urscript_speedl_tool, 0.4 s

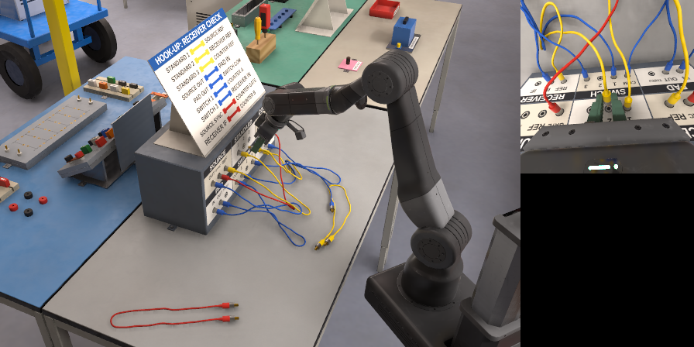R -7 968 1433, -43 88 19, -41 0 -91, 14. Camera 1136, 0 60 80, 100 0 0

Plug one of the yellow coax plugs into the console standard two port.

speedl(in_tool([-0.024, 0.001, 0.016, 0.00, 0.00, 0.00]), a=5)
rq_move(255)
